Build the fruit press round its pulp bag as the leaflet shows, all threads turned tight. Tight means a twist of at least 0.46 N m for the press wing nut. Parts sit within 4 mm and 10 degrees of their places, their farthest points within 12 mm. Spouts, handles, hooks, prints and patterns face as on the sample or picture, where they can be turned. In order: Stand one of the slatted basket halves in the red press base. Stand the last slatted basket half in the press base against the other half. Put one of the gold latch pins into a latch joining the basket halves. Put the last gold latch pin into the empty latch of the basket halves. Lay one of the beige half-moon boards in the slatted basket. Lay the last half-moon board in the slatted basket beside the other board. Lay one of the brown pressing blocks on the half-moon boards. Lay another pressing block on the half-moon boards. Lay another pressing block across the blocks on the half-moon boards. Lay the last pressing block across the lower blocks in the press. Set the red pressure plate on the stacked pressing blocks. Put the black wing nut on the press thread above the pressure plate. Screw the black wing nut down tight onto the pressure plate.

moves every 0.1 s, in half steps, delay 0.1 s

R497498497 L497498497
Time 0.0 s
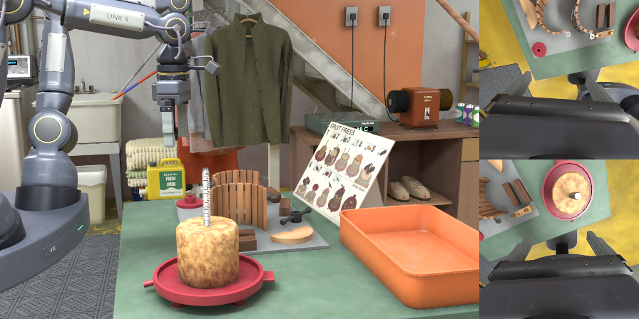C513 R466554537500600500486500401110e393481512 L459534642500600500486500401110e382480631

R497492497 L497492497
R499478499e500482500 L497478497e500482500
R497464500e501464501 L499462499e500464500
R497458500e500456500 L497456500e500456500
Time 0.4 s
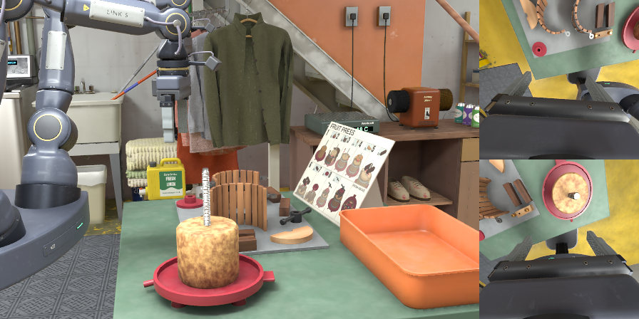C513 R466549537500600500486500401110e393477512 L459529642500600500486500401110e382476631

R497460497e501458501 L496460499e500458500
R497470497e501466501 L497468497e500466500
hold
R499498499
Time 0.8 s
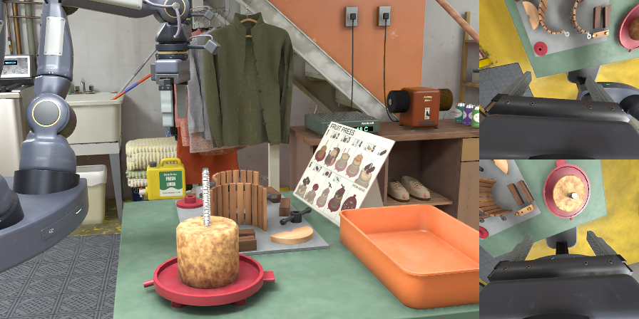C513 R466544537500600500486500401110e393470512 L459523642500600500486500401110e382469631

hold
hold
hold
B502502494
B506509479
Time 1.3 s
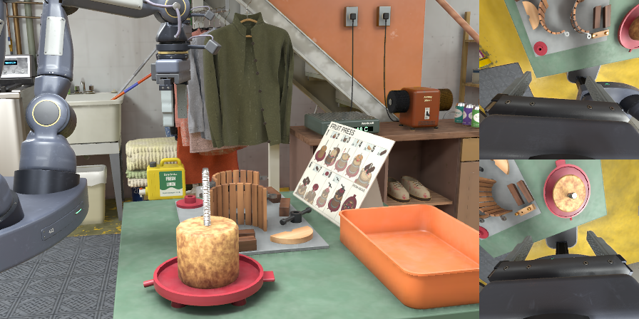C513 R466544537500600500486500401110e393470512 L460523642500600500486500401110e383470631

B511516462
B516521449
B517523445
B515521450
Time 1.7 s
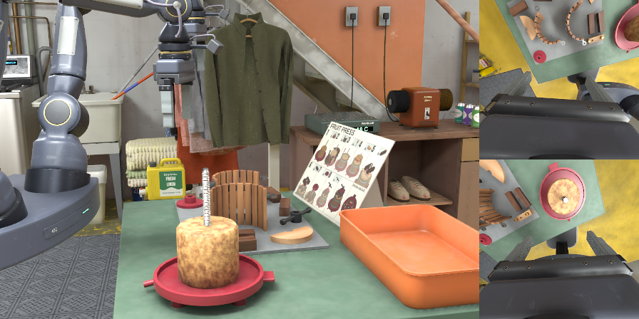C513 R470543530500600500474500403110e395470515 L476523635500600500474500403110e401470634

B511514465
B505506484
hold
hold
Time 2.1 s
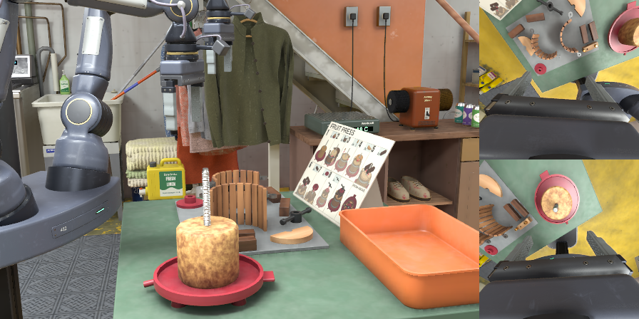C513 R472544525500600500466500406110e395470516 L487523629500600500466500406110e409470635

hold
hold
hold
R496498499
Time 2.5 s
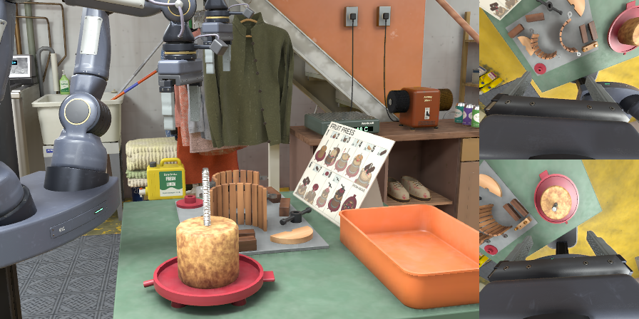C513 R472544525500600500466500406110e395470516 L487524629500600500466500406110e409470635

hold
hold
hold
R486498480 L499516507500494500460
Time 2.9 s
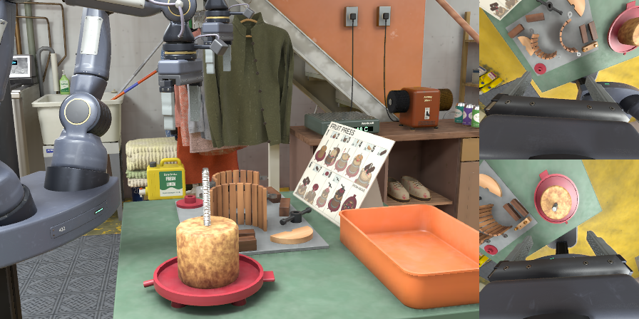C513 R471543525500600500466500406110e395470516 L487523629500600500466500406110e409470635

R473498462 L499538518500486500460
R459498439 L500560528500480500460
R449500423 L503576537501474499460
R445498416 L503584542501472499460
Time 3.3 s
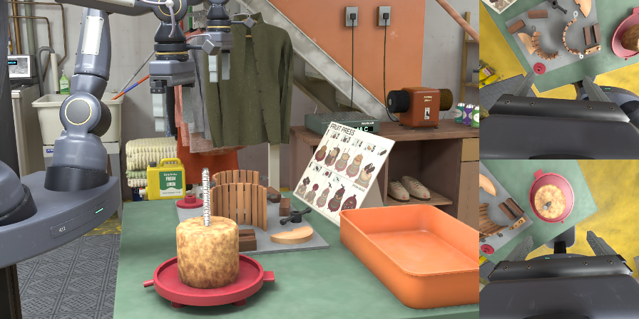C513 R465543515500600500466500406110e387468508 L487534634500600500477500403084e410470635

R444498415 L503588545500470500460
R444498415 L503586542500470500468
R445500414 L504588544501470499500
R444500415 L504588544501472499500
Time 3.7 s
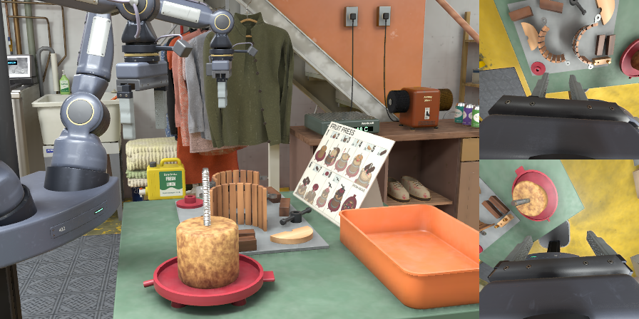C513 R452543494500600500466500406110e376467498 L489556645500600500503500400031e416471635

R442498414 L503588545500470500500
R444498415 L503588542500470500500
R445498416 L503588542501470499500
R447498418 L503586540501472499500
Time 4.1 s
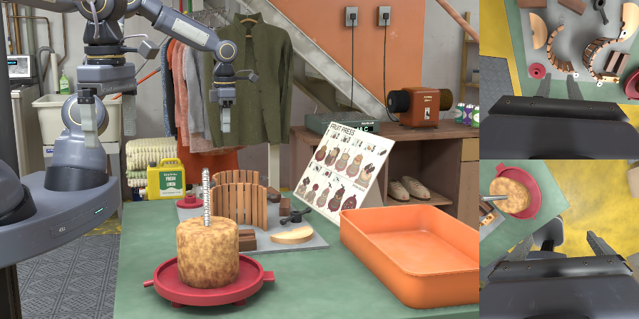C513 R442543478500600500466500406110e365468490 L490573654499600500522500402031e427475636

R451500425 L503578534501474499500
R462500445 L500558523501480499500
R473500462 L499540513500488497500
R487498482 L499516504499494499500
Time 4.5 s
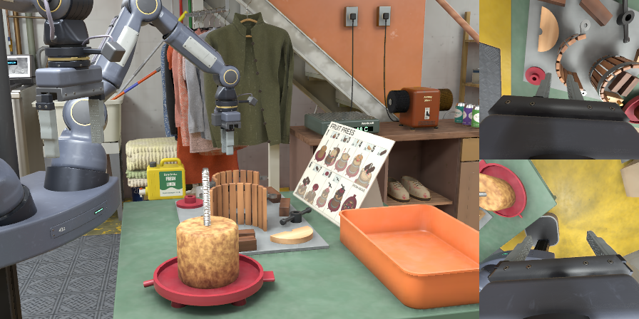C513 R433543464500600500466500406110e359469487 L491589660500600500539500408031e436479638

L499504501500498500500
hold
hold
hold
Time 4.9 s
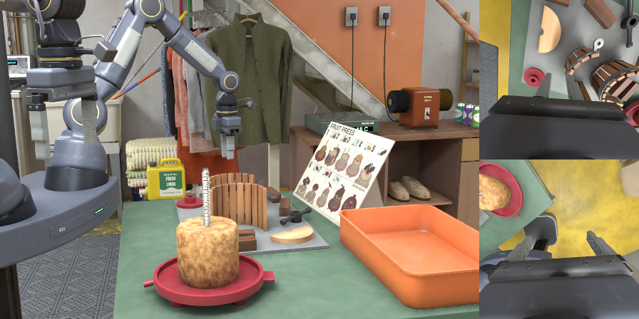C513 R432543462500600500466500406110e359469487 L491590660500600500540500409031e436480638

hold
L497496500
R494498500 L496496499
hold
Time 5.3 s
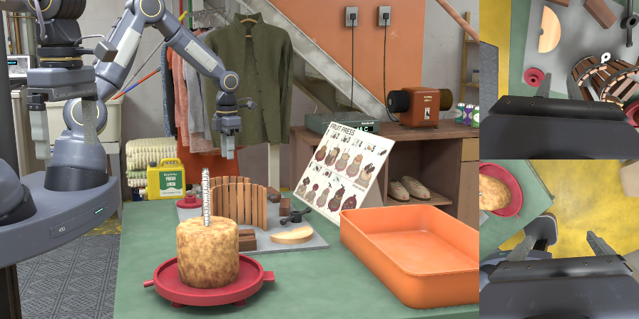C513 R432543462500600500466500406110e359469487 L491590660500600500540500408031e436480638

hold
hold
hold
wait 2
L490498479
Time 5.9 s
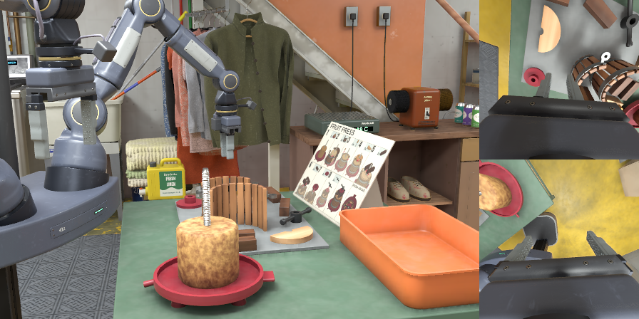C513 R432543462500600500466500406110e359469487 L491590660500600500540500408031e436480638

L480498455500498500500
L473498436
L471500425500496500500
L472500435
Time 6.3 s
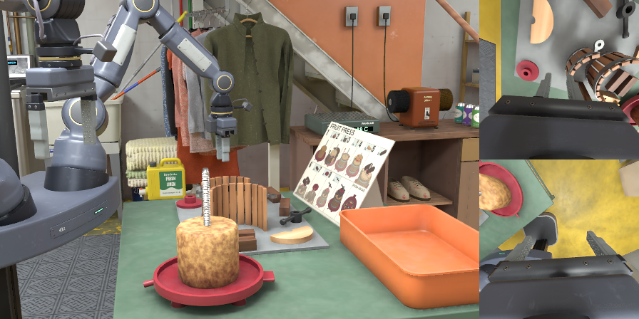C513 R431543462500600500466500406110e359469487 L486590647500600500542500409031e432476635

L480498455
L489498477
hold
hold
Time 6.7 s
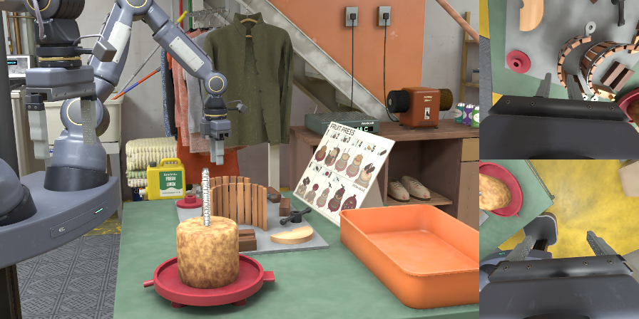C513 R432543462500600500466500406110e359469487 L483590641500600500542500409031e430475634

hold
hold
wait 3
L500514500
L500530500
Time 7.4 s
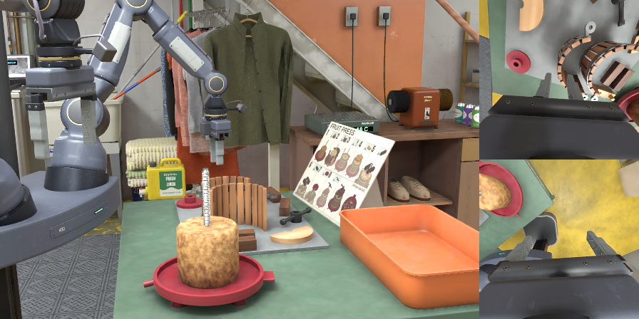C513 R431543462500600500466500406110e359469487 L483591641500600500542500409031e431475634

L500542500500498500500
L499544501500498497500
L499536501
L497524500
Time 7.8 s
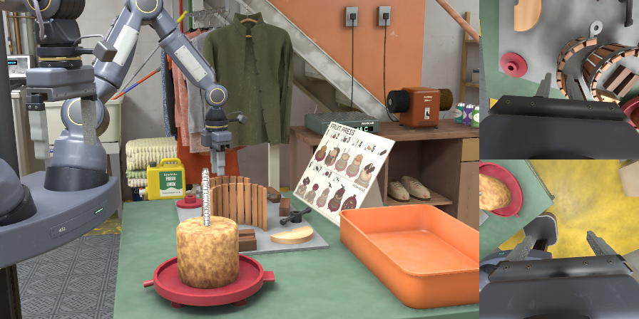C513 R432543462500600500466500406110e359469487 L484601641501600500543500410031e437479634

L497510500
hold
hold
L500500500500500500470
hold
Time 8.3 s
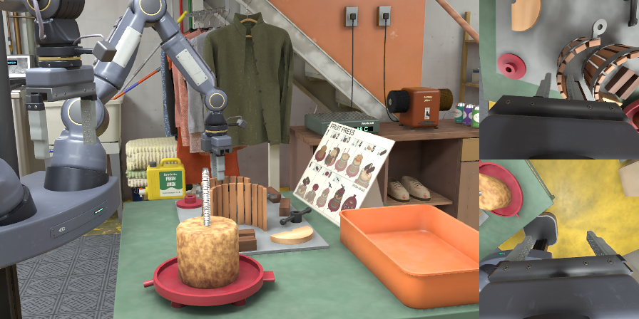C513 R431543462500600500466500406110e359469487 L484602641501600500543500410031e439479634

L497498500
hold
hold
hold
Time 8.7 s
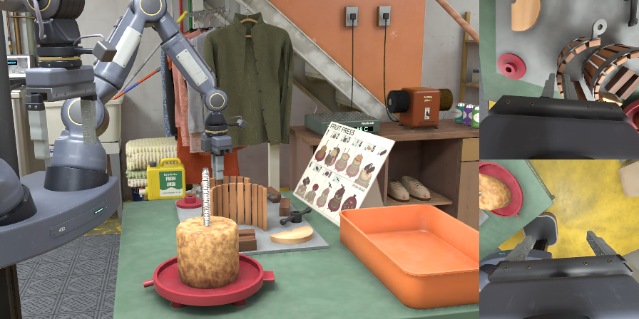C513 R431543462500600500466500406110e359469487 L484602641501600500543500410010e438479634

hold
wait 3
L500476500
L499450501
L500428506500496500500
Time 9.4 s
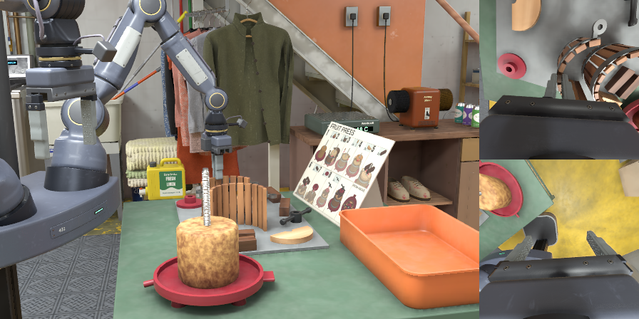C513 R432543462500600500466500406110e359469487 L484599642500600500543500410009e435477634

L500412511500492500500
L501398516500490500500
L501392516500488500500
L500390517499488499500
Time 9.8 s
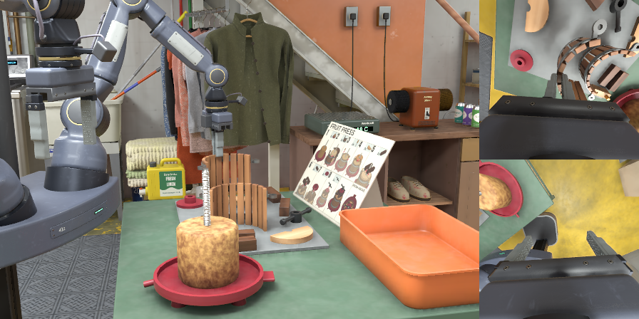C513 R431543462500600500466500406110e359469487 L484579644500600500548500412009e421472634

L500390517499488499500
L500392514500486500500
L499394504500486500500
L489410483500486500500
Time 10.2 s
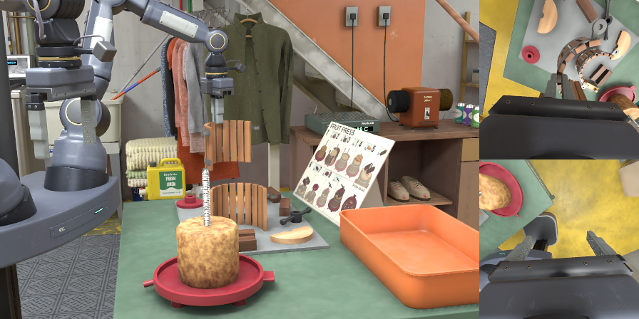C513 R432543462500600500466500406110e359469487 L484553647500600500558500418009e411470634

L479430459501484499500
L469468432500482500500
L461502412499484499500
L458524404499486499500
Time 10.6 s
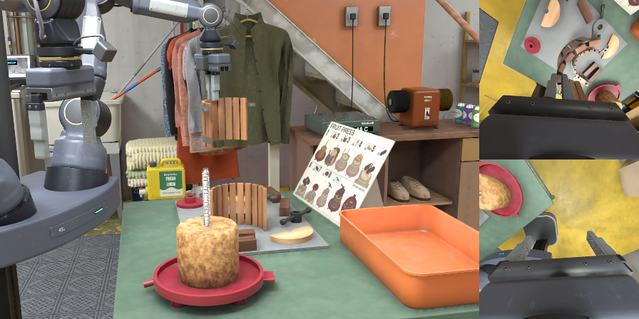C513 R431543462500600500466500406110e359469487 L480544636500600501567500425009e402469636

L458534404500488500500
L459538402499488501500
L459538405497488500500
L459536408497488500500
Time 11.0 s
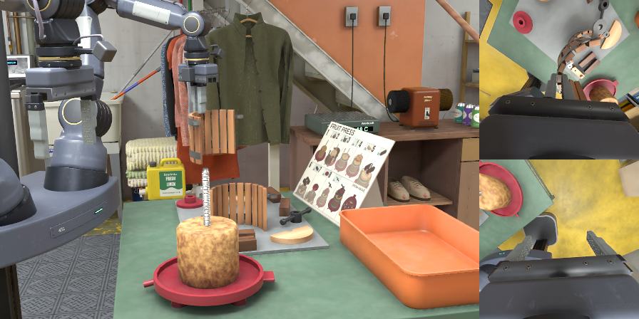C513 R431543462500600500466500406110e359469487 L471552615500600501573501432009e400470637

L459538405499488501500
L461536407500488500500
L461538404499488499500
L461538404497488500500
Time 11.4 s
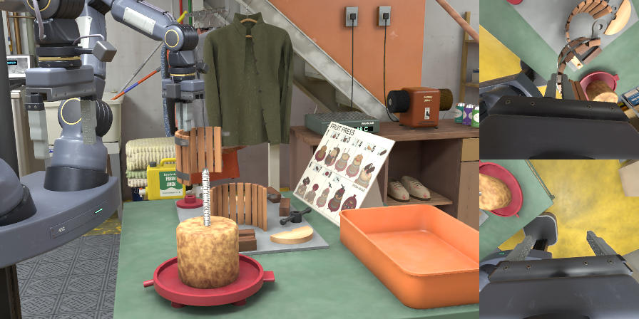C513 R431543462500600500466500406110e359469487 L461562591501600501580500440009e406470636

L461536407497488500500
L459538405499488501500
L461536407499488501500
L459538405499488499500
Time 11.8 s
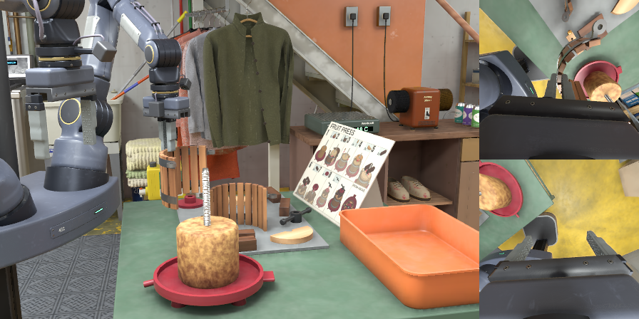C513 R431543462500600500466500406110e359469487 L454570574500600501584501446009e420470628

L459538402499488499500
L459538405497488500500
L461538404497488500500
L459536405500488500500e548520404
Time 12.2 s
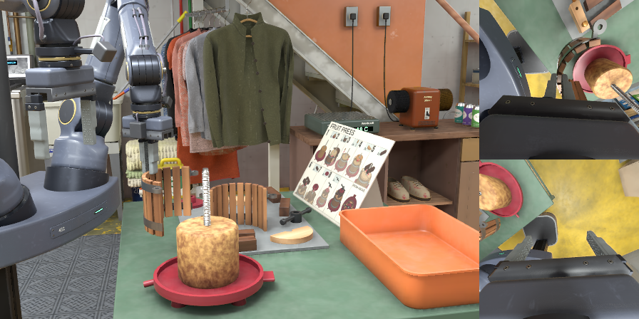C513 R432543462500600500466500406110e359469487 L446579553500600501589500454009e434472610

L461536407500488500500
L462538405497488500500
L465534408497488500500e495520393
L476524416499486499500e472512404
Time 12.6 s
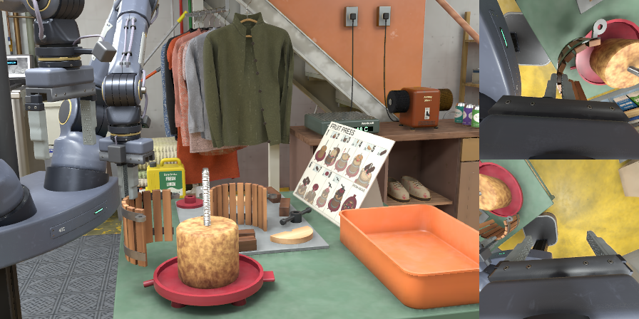C513 R431543462500600500466500406110e359469487 L437587532500600501593501462009e438477587

L493510434499484499500e465508428
L520488466499484499500e476500473
L547468496499484499500e494492511
L565456526499486499500
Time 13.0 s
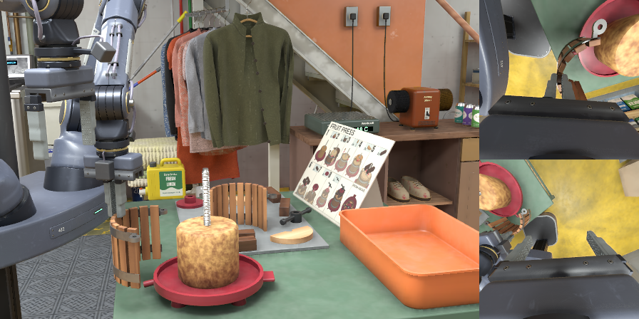C513 R431543462500600500466500406110e359469487 L438588520500600501596500473009e434477579

L572458538499486499500
L562486531500486500500
L548516517500486500500
L527534501500490500500
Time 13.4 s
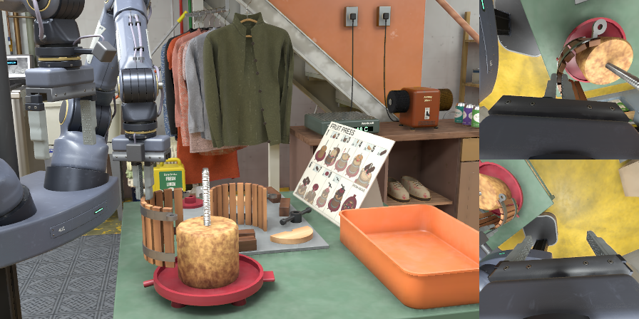C513 R431543462500600500466500406110e359469487 L452583526500600501599500484009e437477585

L509532494499494499500
L500520497
hold
hold
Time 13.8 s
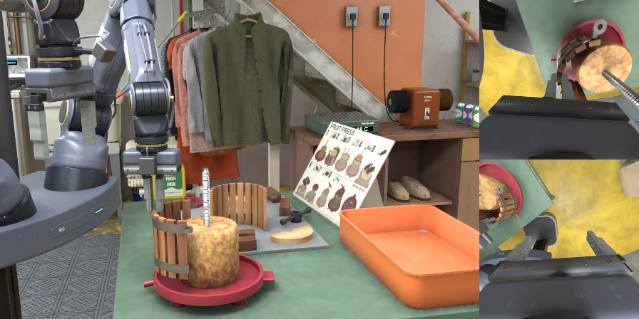C513 R431543462500600500466500406110e359469487 L455589525500600500599500488009e438479582

hold
L499498501
hold
L500500503
hold
L499498504
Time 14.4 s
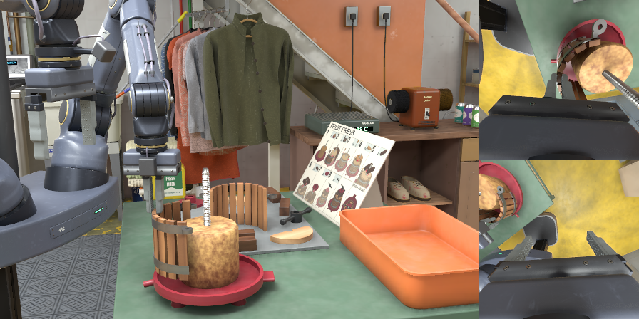C513 R431543462500600500466500406110e359469487 L455589525500600500599500488009e439479581

hold
hold
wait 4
L517506503
L534514503
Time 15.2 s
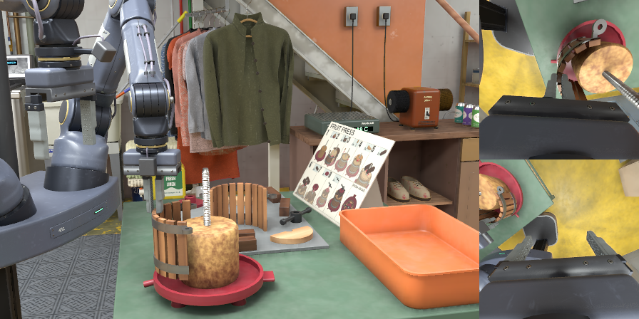C513 R431543462500600500466500406110e359469487 L456590525500600500599500488009e439479581

L535522504
L530524504
L520520503
L513516501500500500511
